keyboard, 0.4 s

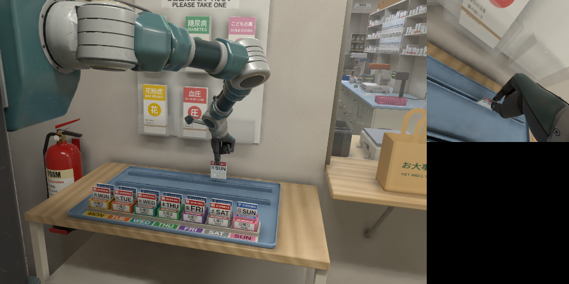R 33 418 1166, 0 100 1, 31 -1 95, 0, tips 15 36 125, 17 51 125, 6 44 67, -9 41 59, -21 40 54. Base. Camera 527, 1 28 96, 100 -3 0

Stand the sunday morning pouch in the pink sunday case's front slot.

> d17 r35 s84 l3 middle 0 1 -4 ring -1 1 -3 little 0 1 -2
